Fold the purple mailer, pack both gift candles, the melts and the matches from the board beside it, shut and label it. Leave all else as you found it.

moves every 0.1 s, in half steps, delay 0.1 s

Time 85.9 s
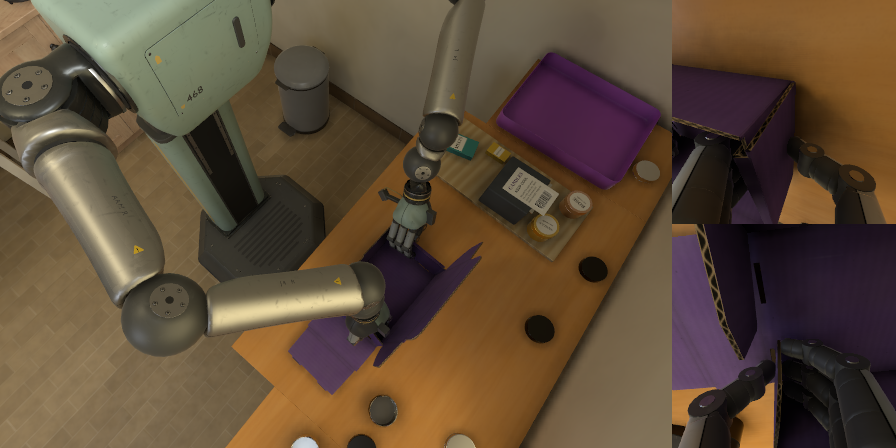C569 R520728277512599488569501573005t500484645i523506643m500506645r477506644e448623269 L546730324500588452571534561004t500511643i523489646m500489646r477488644e562628423

R501402512506500495500t500488500i500516503m500515501r500514502e483446491 Lt500484492i500509496m500510496r500503498
R513422520514500489500t500492500i500511502 Lt500488494i500507497m500509496r500504498e500494490
R522452528519502482500t500497500i500505501
R527480532524504479500t500502500r500503500 Lt500488495i500507498
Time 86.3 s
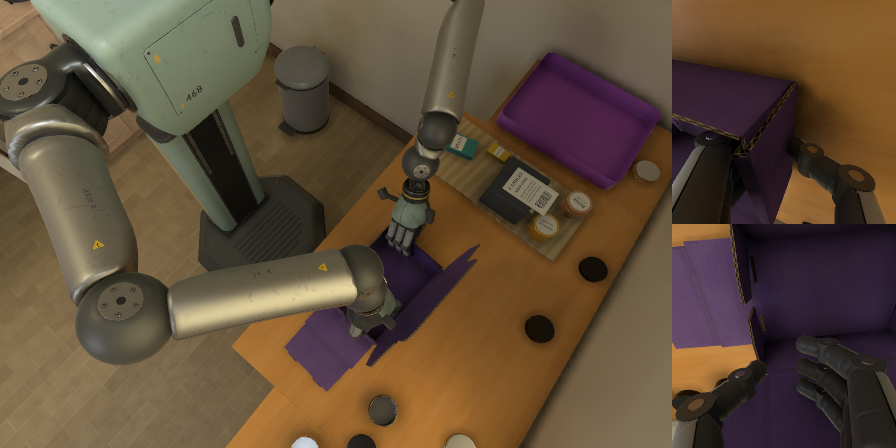C569 R522709280518598495568492572029t500474645i523521646m500520646r477520646e443612266 L545730325500588452572534561004t500510643i523489646m500488646r477486645e563628423

R530496535527502476500
R532496538527502476500
R531494539527504476500 Lt500487494r500506497
R530496538526504475500
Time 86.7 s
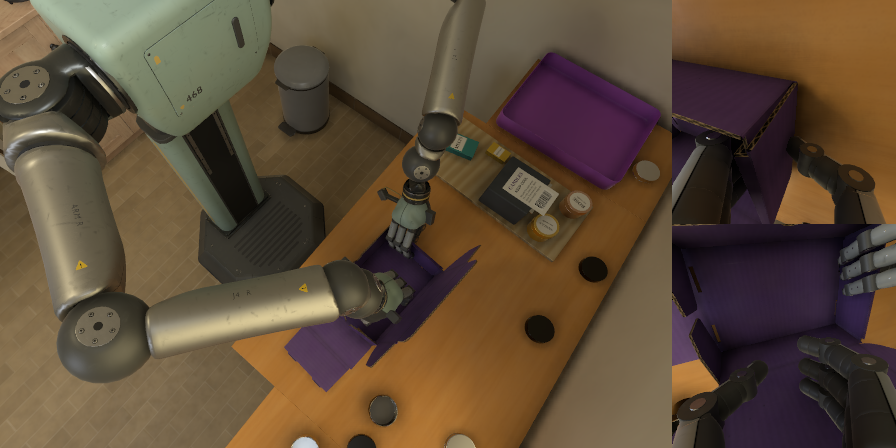C569 R530708289534593513567466566028t500476645i523521646m500522646r477522646e436616262 L545730325500588452572534561005t500511643i523489646m500488646r477486645e563627423

R530496538527502473500
R532496538529502475500
R532496538529502475500
R532498538526502475500e484544500
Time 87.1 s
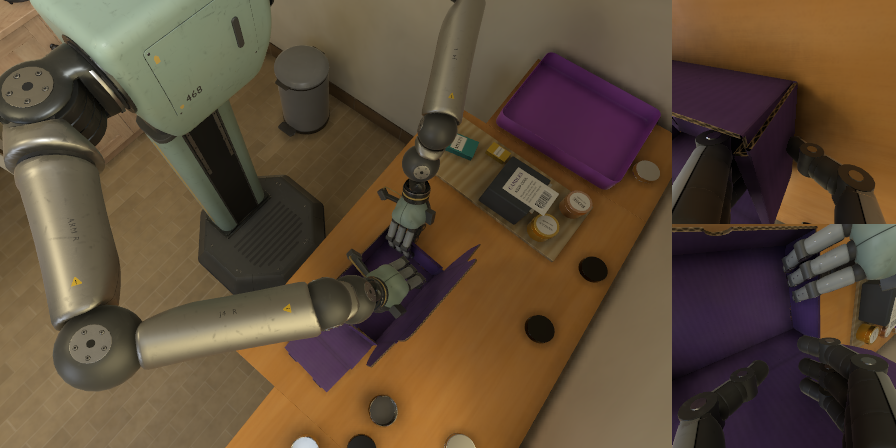C569 R537707298550581530560442555028t500476645i523521646m500522646r477522646e430625260 L545730325500588452572533561005t500511643i523489646m500488646r477486644e563627423

R531498537526504475500
R531498539527504476500
R533500543527502476500
R539504546526502475500
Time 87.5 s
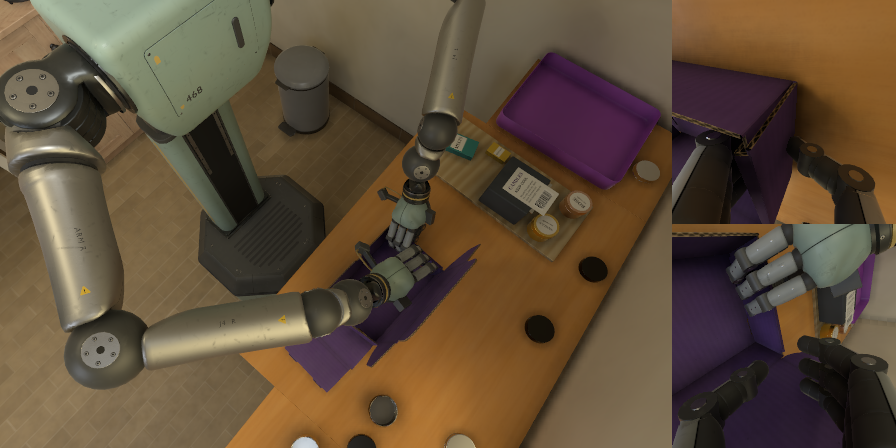C569 R545706306564563544549423540028t500476645i523521646m500522646r477522646e426635260 L545730325500588452572534561005t500511643i523489646m500488646r477486644e563627423

R546516555521502481500
R553530565511502489500
R544524552e547528531
R517512525
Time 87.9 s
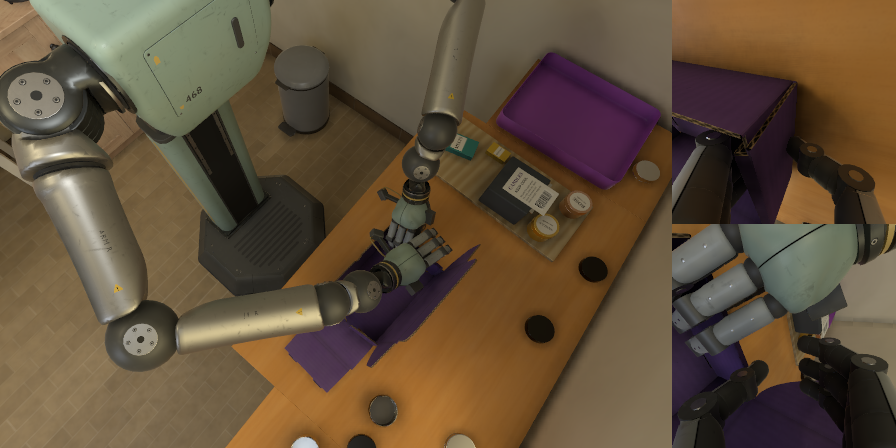C569 R556710319571549550540413529028t500476645i523521646m500522646r477522646e431648266 L545730325500588452572533561005t500511643i523489646m500488646r477486644e563627423

R500500503
hold
hold
hold
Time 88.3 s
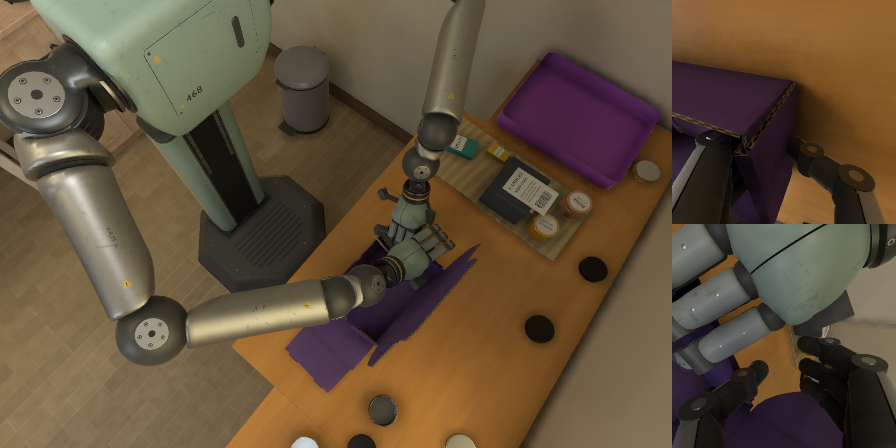C569 R557711320571549550540413529028t500476645i523521646m500522646r477522646e434649267 L545730325500588452572533561005t500511643i523489646m500488646r477486644e563627423

R500498503
R500496503 Lm500510496r500507497
hold
hold
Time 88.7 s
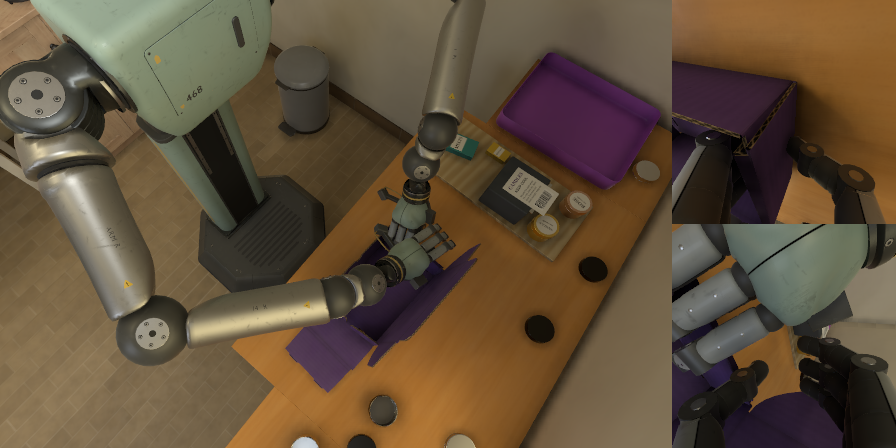C569 R557711320571550550540413529028t500476645i523521646m500522646r477522646e434649267 L545730325500588452572534561005t500511643i523489646m500488646r477486644e563627423

R496508501 L498498501500500497500
R497518500 L498500501502500496500t500489496m500509497r500506498
R496520498 L497502500503500498500t500490496i500506498m500508497
R495516497 L497502500505500496500t500491496i500505498r500505498
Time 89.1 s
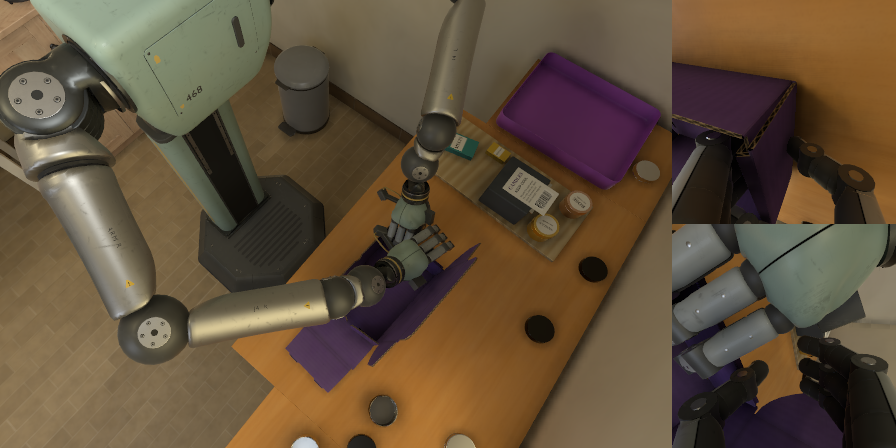C569 R557713320571550550540413529028t500476645i523521646m500522646r477522646e434650268 L545730325501588453572532562005t500511643i523489646m500488646r477487644e562627422

R493516495 L497502500506500495500t500491496m500507497r500504498
R492518493t500497501 L497504500506500495500t500492497
Rt500494502 L497504500t500491497
Rt500491502 Lt500490496i500506498m500508497r500505498
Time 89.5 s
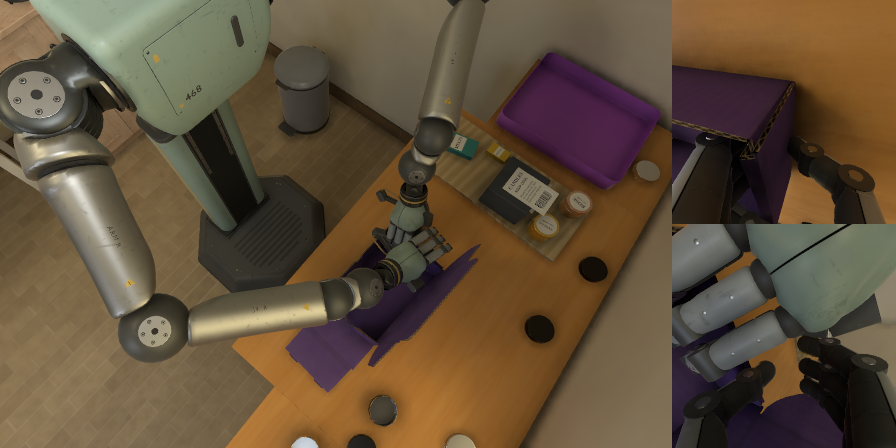C569 R556715320571549550540413529021t500484643i523521646m500522646r477522646e434651268 L545730325504590456573527563005t500511644i523489646m500489646r477487644e562626418

Rt500489503 Lt500488495i500507498
Rt500487503 Lm500509497r500506498
Rt500486504 Lt500489495m500508497r500505498
R495514497t500484504 Lt500491496i500505498m500507497r500504498
R493518495t500483504 Lt500493498m500506498r500503499
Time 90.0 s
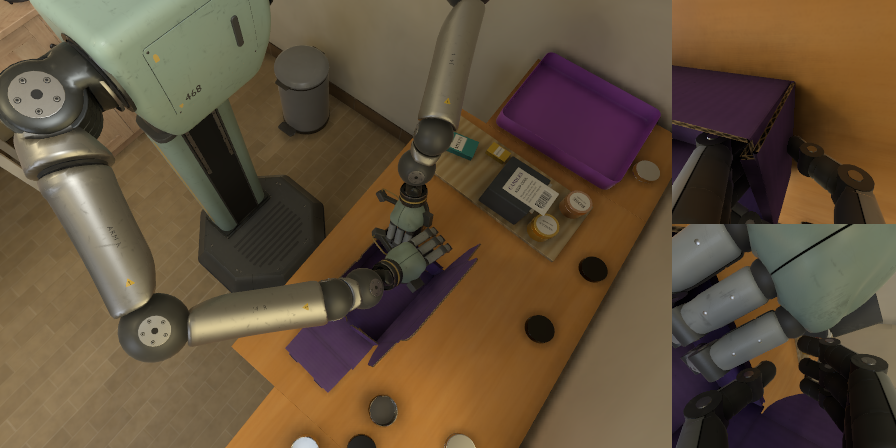C569 R556715320571549550540413529021t500483643i523521646m500522646r477522646e434651268 L545730325504590457573527563004t500511644i523489646m500489646r477487644e562626418

R492522493t500482504 Lt500494498i500504499
R492524493t500480504 Lt500495498r500503499
Rt500479504 L497504500500500500500i500503499m500505498
Rt500477504 Lr500502499
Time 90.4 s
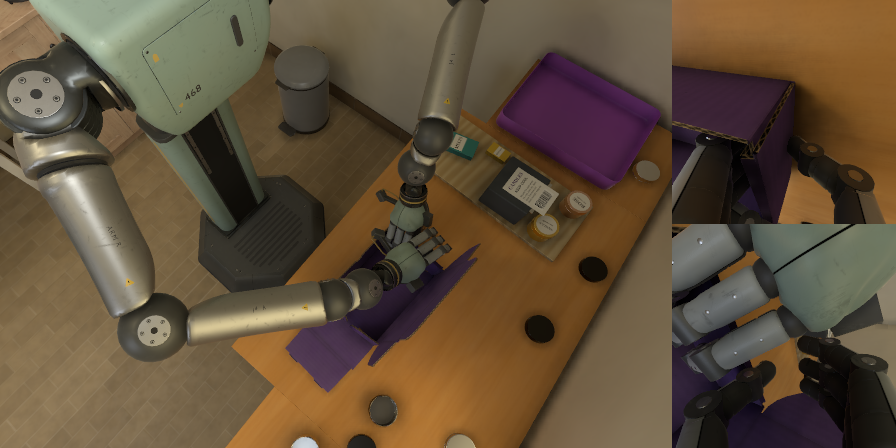C569 R556715320571549550539413529021t500483643i523521646m500522646r477522646e434651268 L545730325505590457573527563005t500511644i523488647m500488646r477487644e562626418

Rt500476504 Lt500496499
Rt500474504
Rt500473504
Rt500472504
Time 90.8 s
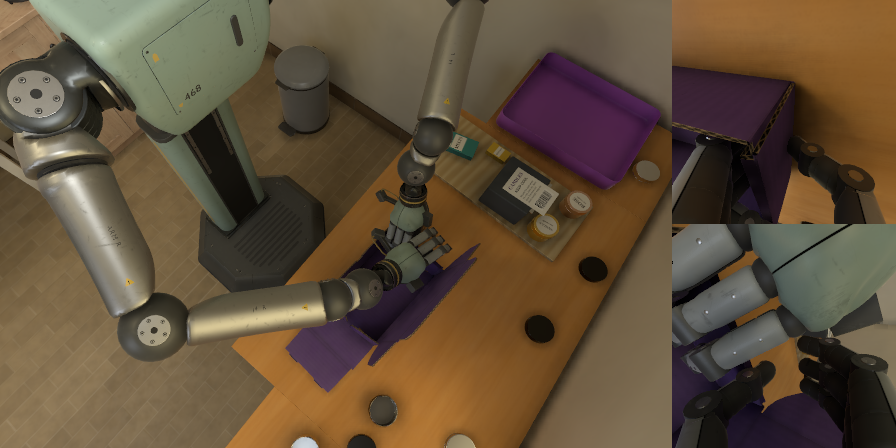C569 R556715320571549550539413529022t500483643i523521646m500522646r477522646e434651268 L545730325505590456573527563005t500511644i523488647m500488646r477487644e562626418

Rt500471504 Lt500497499i500502499m500504499r500501499
R493526495t500470504 Lt500499500i500501500m500501500r500501500
Rt500470504 Lt500501500i500499500m500499500r500499500
R495528497t500469503
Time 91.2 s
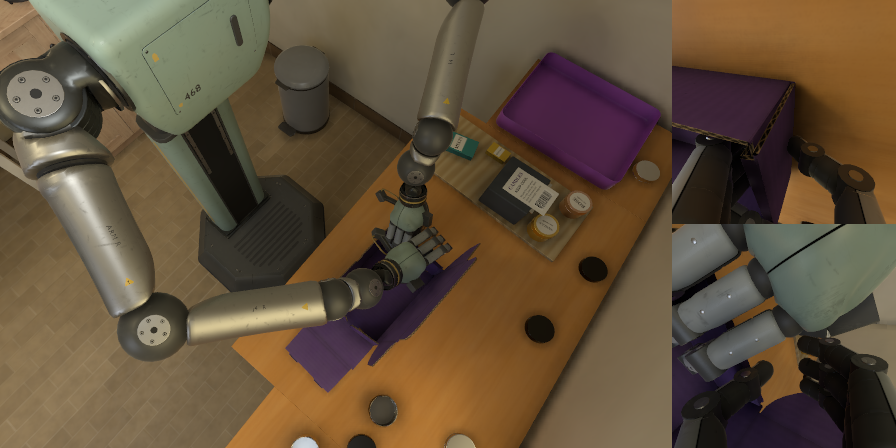C569 R556714320571549550539413529024t500480644i523521646m500522646r477522646e434651268 L545730325505590456573527563006t500512644i523488647m500488647r477486645e562626418

R496528498t500469503 Lt500501500i500499500m500499500r500499500
R493528495 Lt500501500i500498500m500499500r500498500
R491530492t500469502 Lt500503500i500496500m500497500r500496500
R492530493 Lt500509500i500492500m500493500r500492501
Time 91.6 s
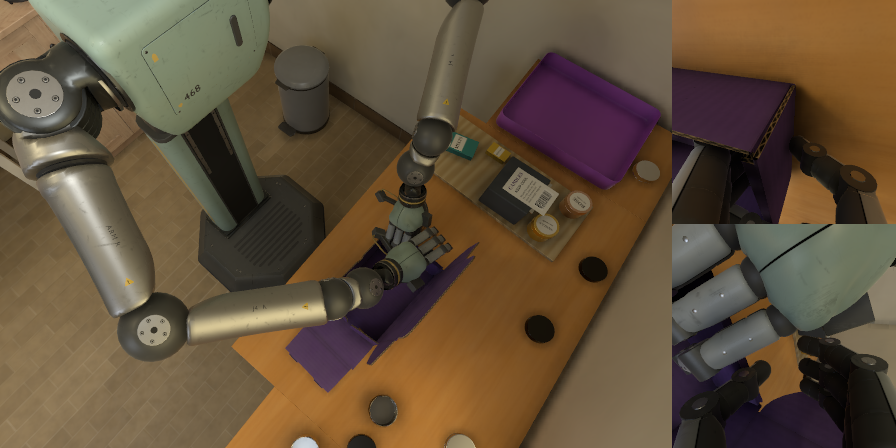C569 R556714320571549550539413529026t500478644i523521646m500522646r477522646e434651268 L545731325505590457573527563010t500514644i523487647m500487646r477485645e562627418

R495530497t500468502 Lt500511500i500492500m500492500r500491502
R492530493 Lt500508500
R490530490 Lr500497501
R491532492
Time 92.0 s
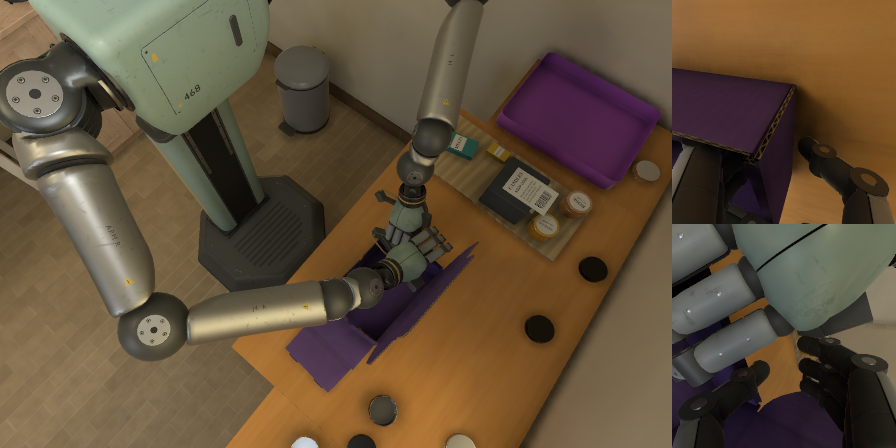C569 R556714320571549550539413529027t500477644i523521646m500522646r477522646e434651268 L545731325504590457573527563026t500523644i523479647m500479646r477476646e562627418

R492532493 Lr500501500
Lr500502500
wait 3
L502500499
L504500499
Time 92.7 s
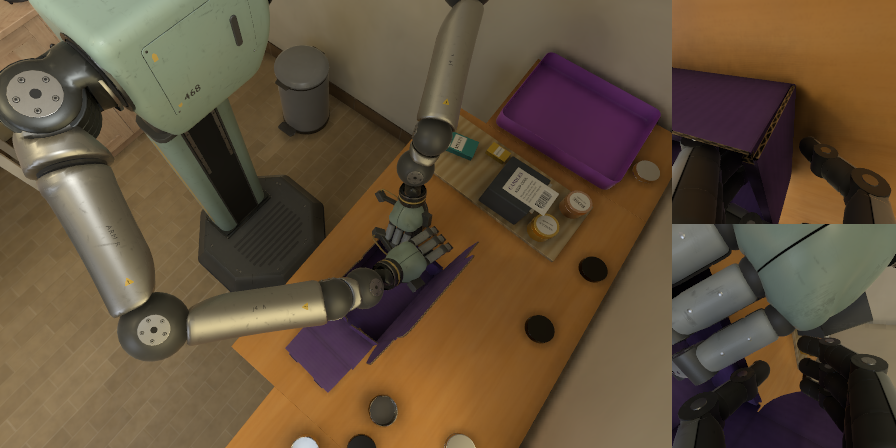C569 R556714320571549550539413529027t500477644i523521646m500522646r477522646e434651268 L545731325505590456573527563028t500524644i523478647m500478646r477478646e562627418

hold
L503500500
Rt500470502
hold
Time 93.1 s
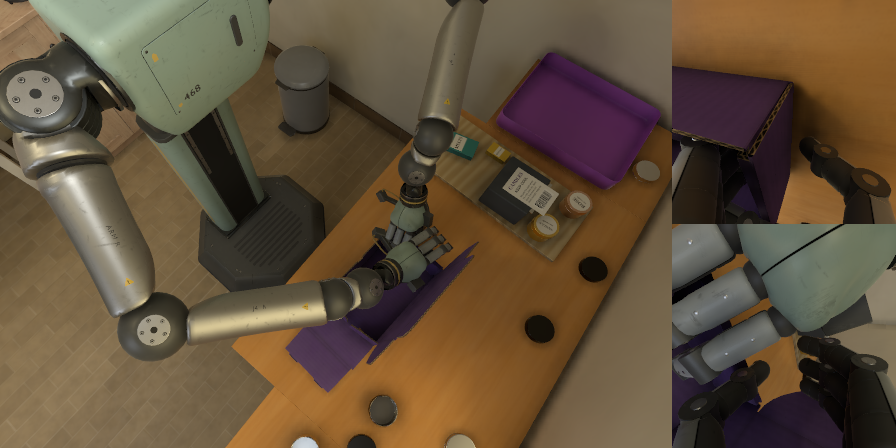C569 R556714320571549550539413529027t500477644i523521646m500522646r477522646e434651268 L546731325505590456573527563028t500524644i523478647m500478646r477478646e562627418

R492530493t500469502i500502500m500502500r500502500
R492514493500504503500t500464501i500505500m500505500r500505500
R493492491500510503500t500460499i500509500m500508500r500508500
R475470474t500458497i500511500m500510500r500510500e470478478
R452452459t500461494i500512500m500512500r500511500e453462466
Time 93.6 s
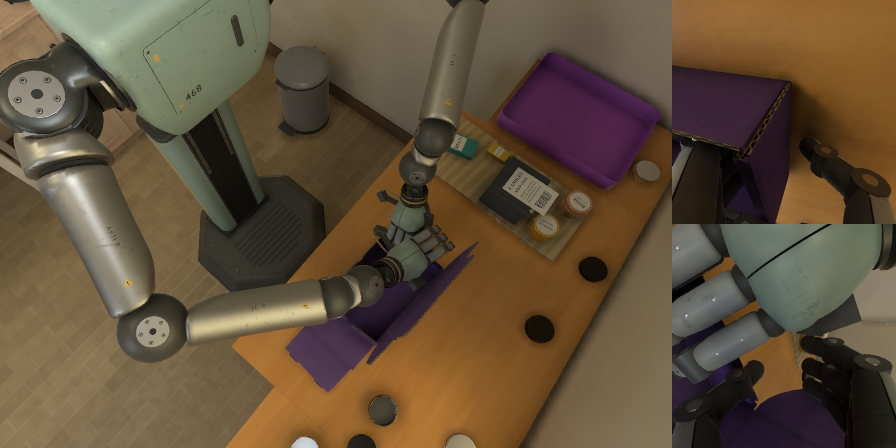C569 R557712319573549548540413528041t500468646i523526646m500526646r477526646e433651268 L546731325504590457573527563028t500524644i523478647m500478646r477478646e562627418

R431462445498496504500t500469494i500510500m500511500r500511500 Lt500500501
R422478439497490502500t500495498i500507500 Lr500503500
R419492436497488502500t500518502 Lr500501500
R419496436497490505500t500524503
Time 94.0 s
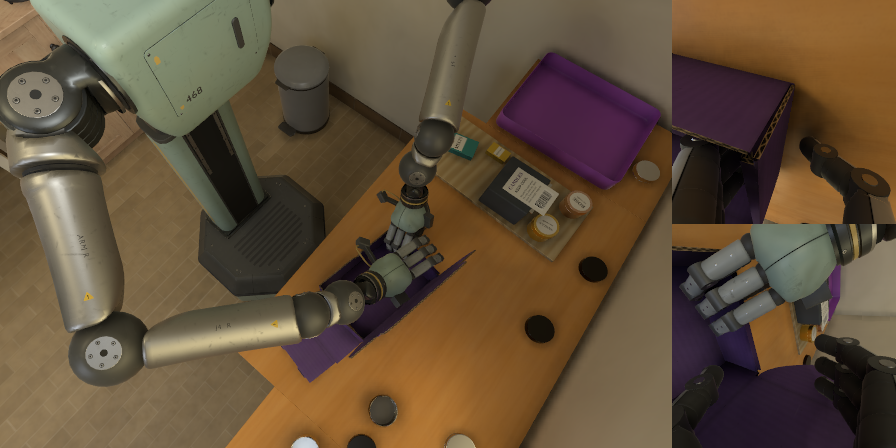C569 R544705308571551548542414530088t500433641i523538646m500538646r477538646e420643260 L546731324504590457573527563029t500524645i523478647m500478647r477477647e562627418

R421496438497490505500t500520502e441466483 L499500498511498501500
R421498438497488505500t500512501e449468487 L498500494524498501500
R420496433497488505500e447470491 L500498490531498501500
R420498433497490505500e451472493 L500500490534496501500
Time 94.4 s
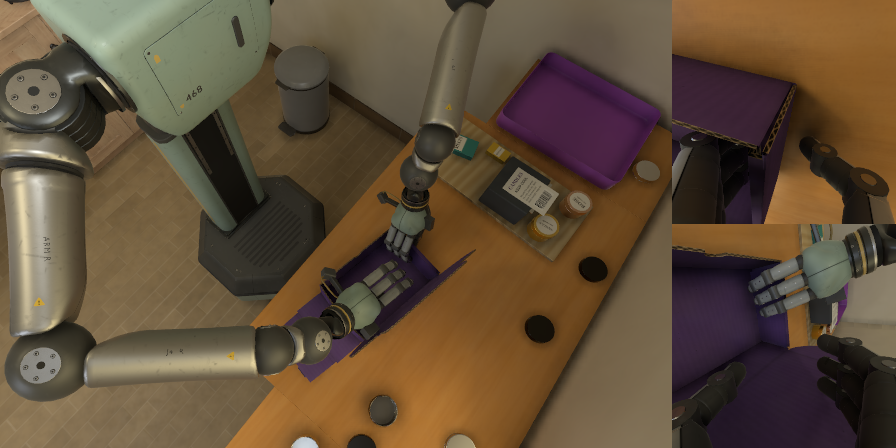C569 R527704294565555552542417536066t500456644i523539646m500539646r477539646e406636256 L546731324504593464572522565028t500524645i523478647m500478647r477478647e561625412

R421496435495490504500e455472495 L499500493534496501500
R421498438495490504500e458474498 L501500494533496500500
R422502439497490505500 L501506494526498500500
R423512441497490505500 L499514498518498501500
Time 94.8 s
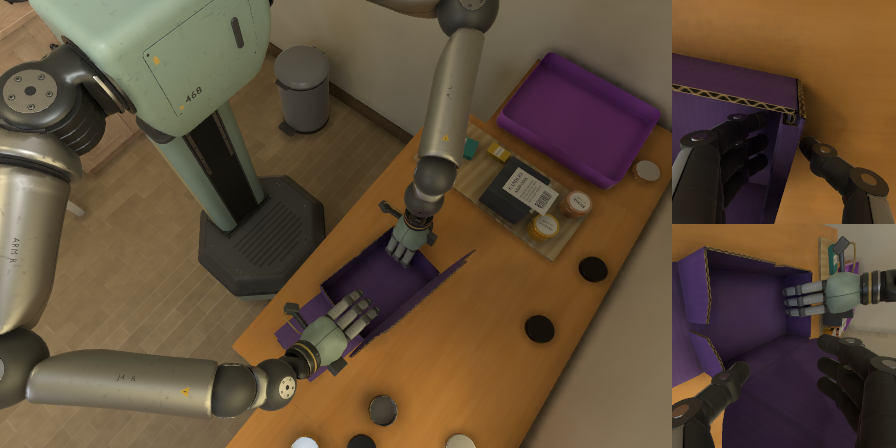C569 R510704279559559555542419541064t500458645i523539646m500539646r477540646e395630255 L546732323504599489570506571028t500524645i523478647m500478647r477478647e556622394

R427528443 L501520502
R431544447500496503500 L501524504
R436560454500496503500 L503526508
R443568456498498501500 Li500497502
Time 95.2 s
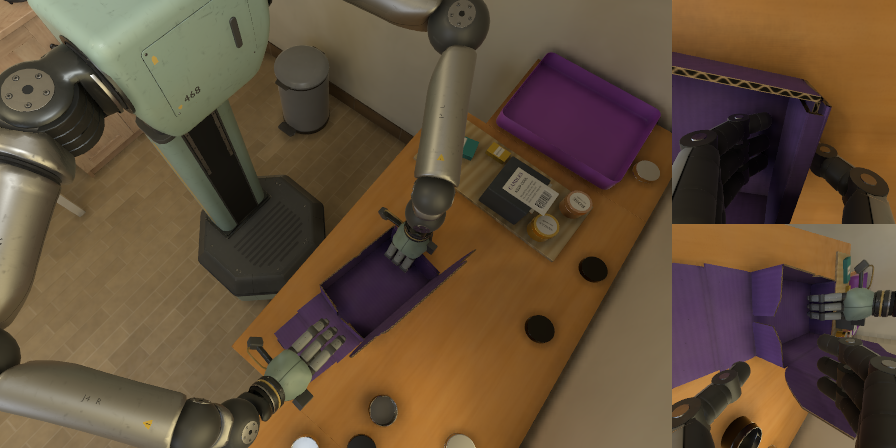C569 R493709266555560557541420544064t500458645i523539646m500539646r477540646e388629255 L545733321502600497570501572027t500524645i523480645m500479646r477478646e552624388

R458568466 Li500496503m500498502
R474558480 Li500495503m500497502
R489546493
R500536500 L505524509502500496500i500494504m500496503r500498501
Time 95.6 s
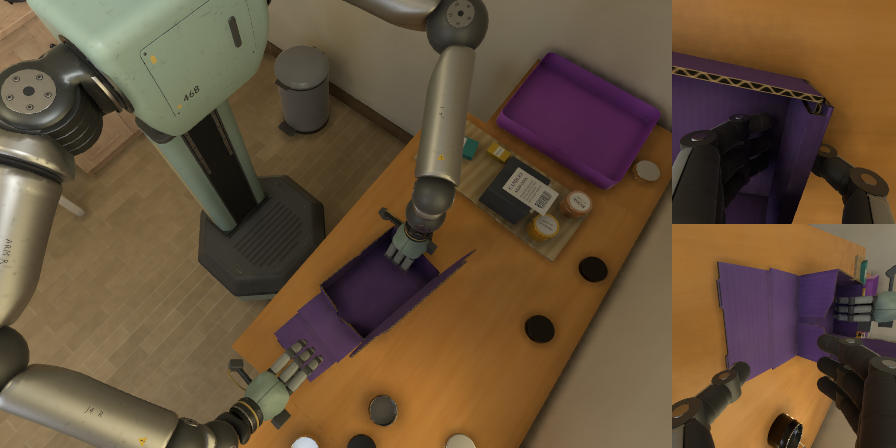C569 R483723258555561558541421545064t500458645i523539646m500539646r477540646e389634256 L545733321501600496570502572026t500524645i523481644m500480645r477479646e552624388

R505520503 Li500493505
hold
Li500492505m500495503
Lr500498501
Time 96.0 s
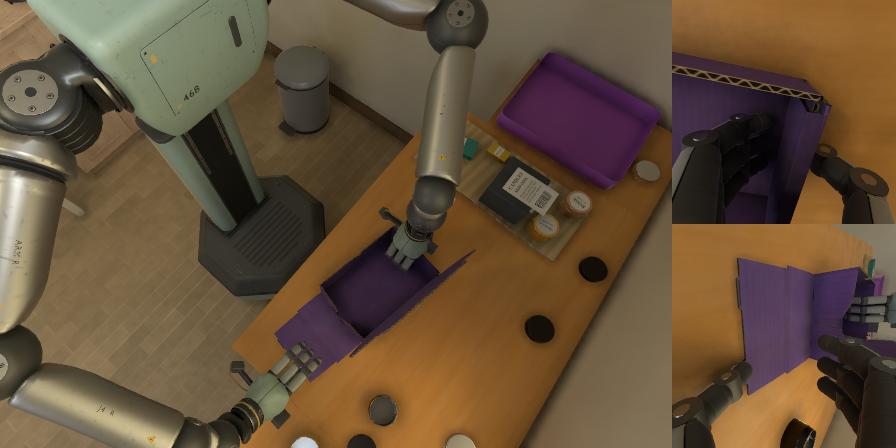C569 R483728258555561557541421545061t500461644i523539646m500539646r477540646e391636256 L545733321501600496570502572027t500524645i523481646m500480646r477478647e552624388

R501500504t500497501 Li500491504
R487492515500506500500e472492499 Li500490504m500494502r500499500
R468480527500514500500t500496501e431480509
R462484532500518500500 Li500489504
R467500533500516500500t500499500 Lm500494502
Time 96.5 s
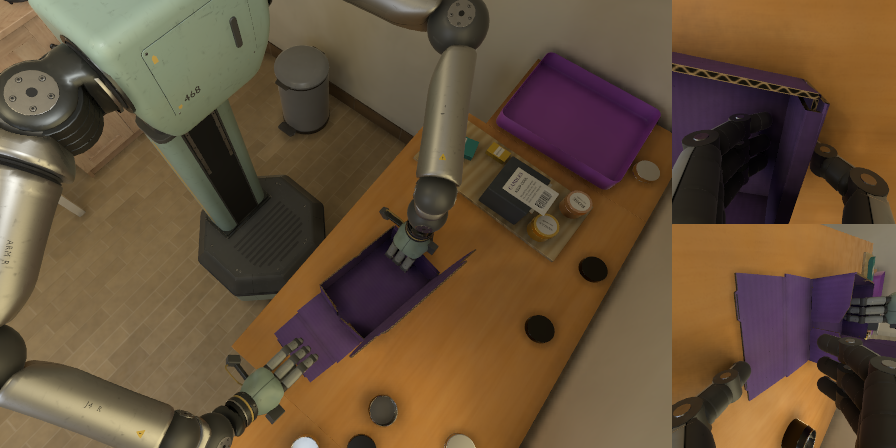C569 R480727260557561555544421543064t500458645i523539646m500539646r477540646e383634257 L545733322501600497570502572027t500524645i523480646m500479646r477477647e552624388

R484512525502510499500t500501499 Li500489504r500501500
R499514511
R504510505 Li500488504
R504506502t500499500
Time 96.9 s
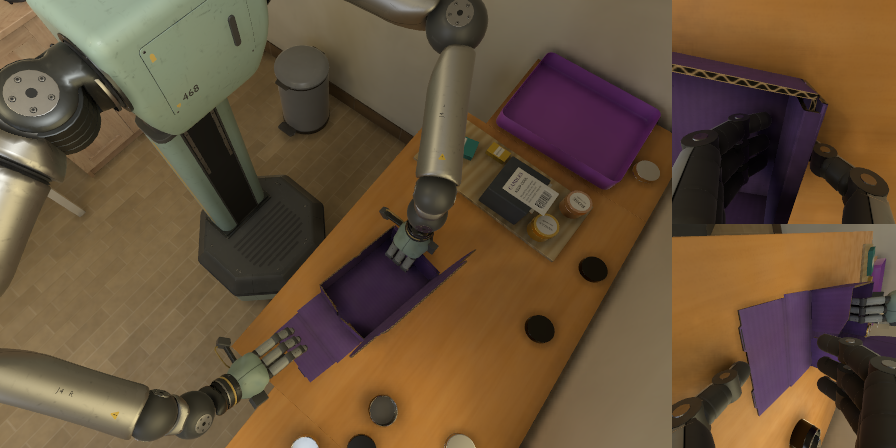C569 R475728265562561550546421539063t500459645i523539646m500539646r477540646e375634259 L545733322501600497570502572028t500524645i523480646m500478646r477477647e552624388

hold
R501502502t500497501 Lm500494503
Rt500496501 Li500487505
R505500503t500495501
R509500508
R513502513t500494501 Lm500494502
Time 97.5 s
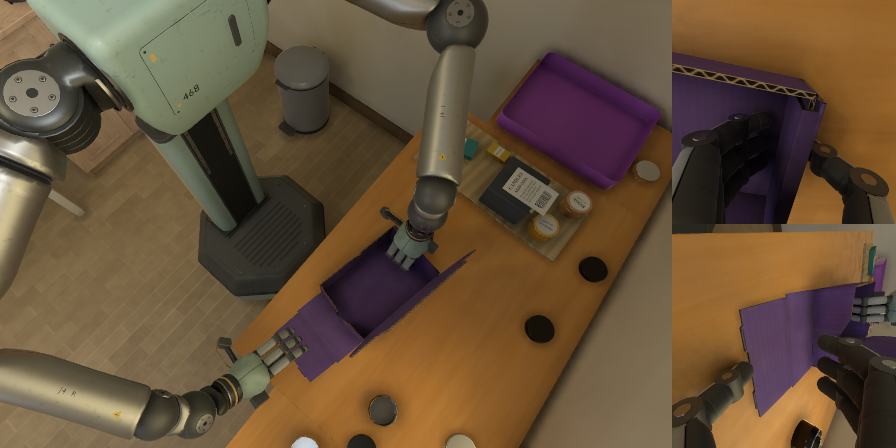C569 R475729265562561550546421539061t500461645i523539646m500539646r477540646e375635259 L546733322501600497570502572028t500524645i523479646m500478647r477478647e552624388

R513502513 Li500486504
R511502511t500494501
R514502512
R514498512 Li500485504
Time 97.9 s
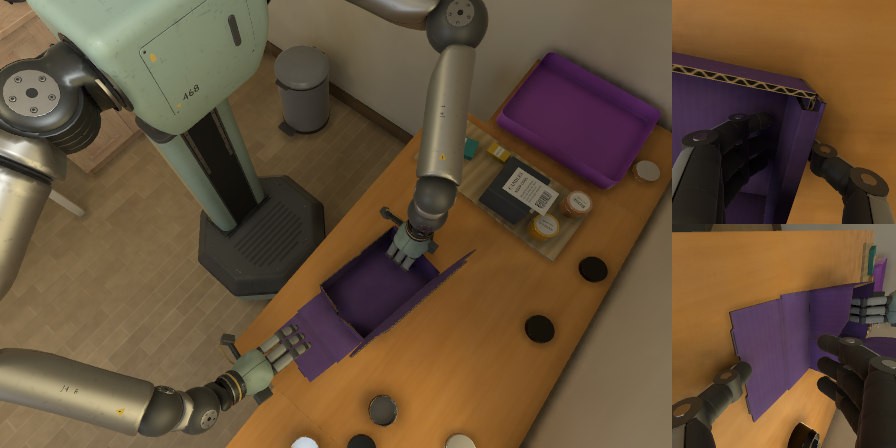C569 R477728267562561550547421539063t500459645i523539646m500539646r477540646e376635258 L546733322501600497570502572028t500524645i523479646m500478647r477478647e552624388

R511494511
R510492510
R509490508 Li500484504m500493502
R509490508t500502500
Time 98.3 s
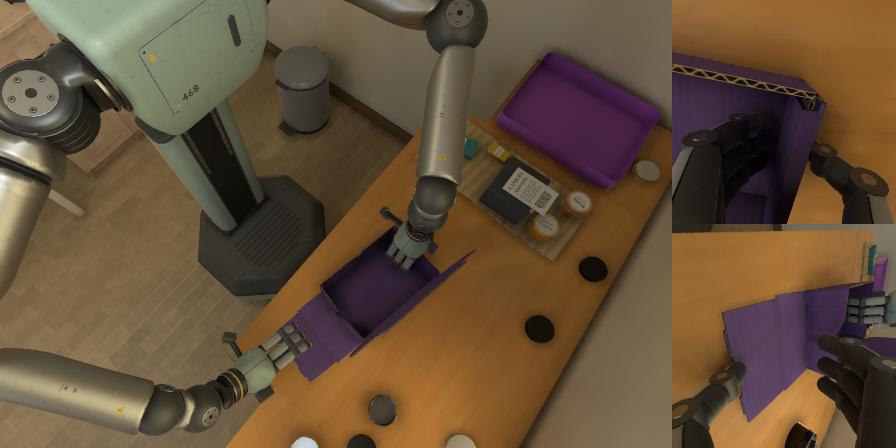C569 R478727268561562549547421540068t500454645i523539646m500539646r477540646e376634258 L546733322501600497570502572028t500524645i523479646m500478647r477478647e552624388

R508490507t500505500
R508488507t500507500 L499526506501500494500i500484504
R508488507t500509500
Rt500510499
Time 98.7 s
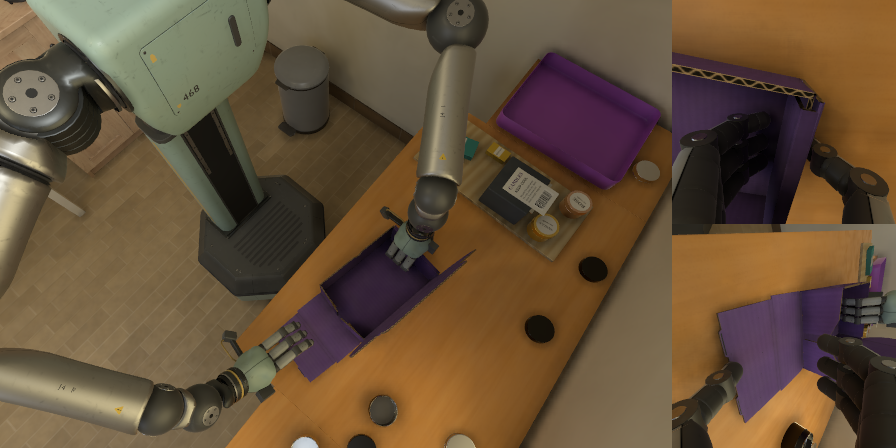C569 R478725268561562550547421540071t500451645i523539646m500539646r477540646e375634258 L546733322501600497570501571029t500524645i523478646m500477647r477478647e552624388

R508492507t500511499 Lm500494502
R509494508502498499500t500512499
R509494508t500512499 Lm500495502
Rt500512500
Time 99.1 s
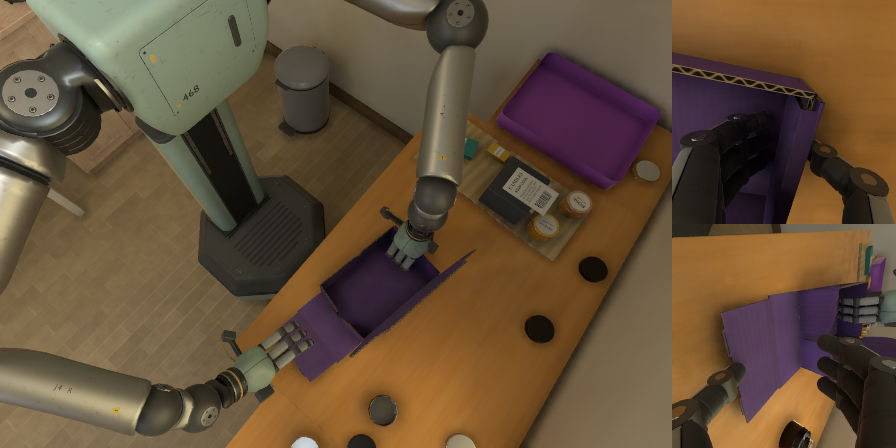C569 R478724268561562549548422540068t500454645i523539646m500539646r477540646e375633258 L546733322501600497570501571029t500524645i523478646m500477647r477478647e552624388

R510496510t500512500 Li500483505
R510494510t500512500
R511492511t500512500
hold
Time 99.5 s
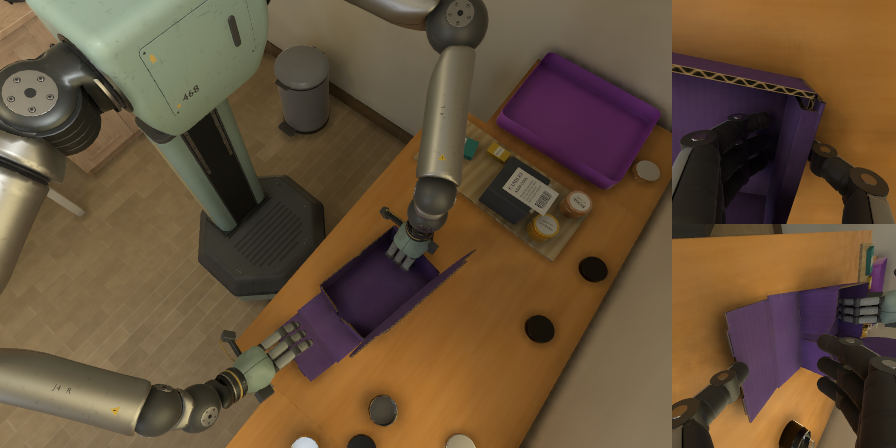C569 R478723268560563549548422540065t500457645i523539646m500539646r477540646e375633258 L546733322501600497570501571029t500524645i523479646m500478647r477478647e552624388

R511494511
R513492513
R514492515t500510500 Li500482505
R515492513
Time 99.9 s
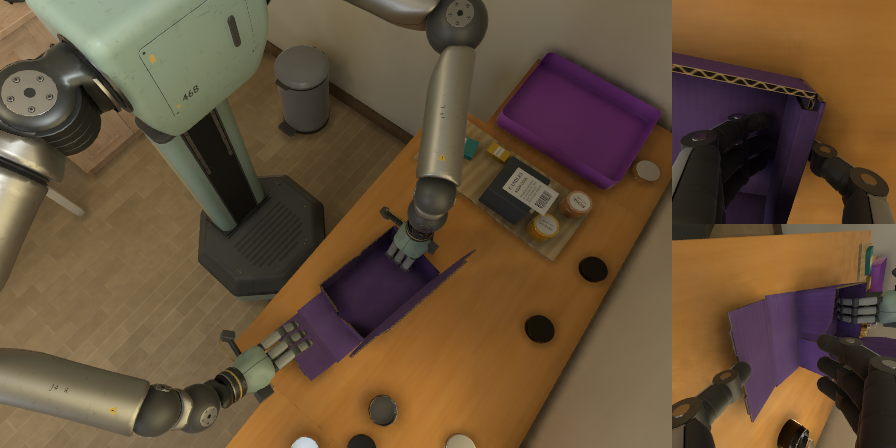C569 R478722268560563549548422540063t500459645i523539646m500539646r477540646e374632258 L546733322501600497570501571028t500524645i523479646m500478647r477478647e552624388

R515490513
R517490515 Li500481505
R517490515
R518490516
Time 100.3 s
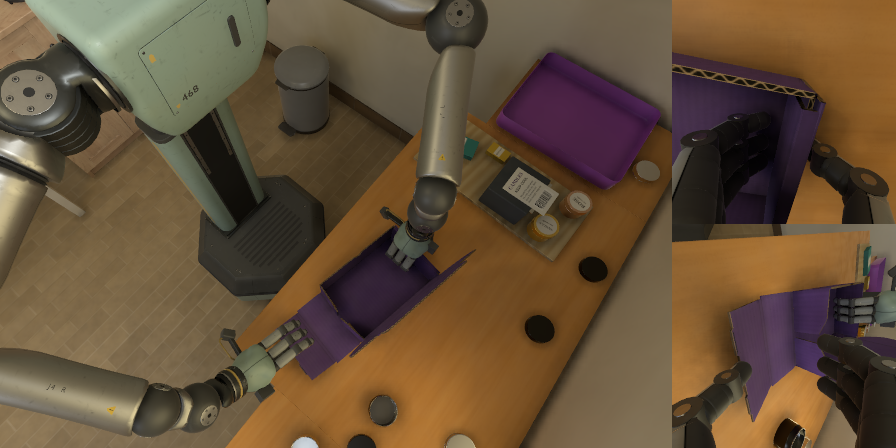C569 R479720268560563549548422540062t500460645i523539646m500539646r477540646e374632258 L546733322501600497570501571029t500524645i523479646m500478647r477478647e552624388

R519488518t500508500
R527482525t500507500
R536476533t500505500
R542478538t500502500
